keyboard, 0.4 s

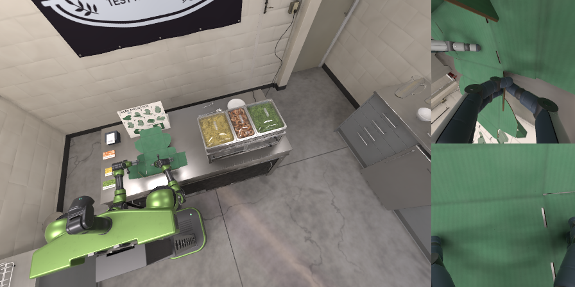R -588 1574 600, -9 88 47, 97 -3 26, 126, tips 0 -104 126, 12 102 129, -12 102 129. L -799 1515 579, 50 73 48, -85 52 10, 0, tips 0 13 143, 12 7 141, -12 -7 147. Base. Camera 1575, -4 89 45, 100 5 0

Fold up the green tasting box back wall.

L> z19 thumb 0 4 2 index 0 -21 5 middle 0 -9 0
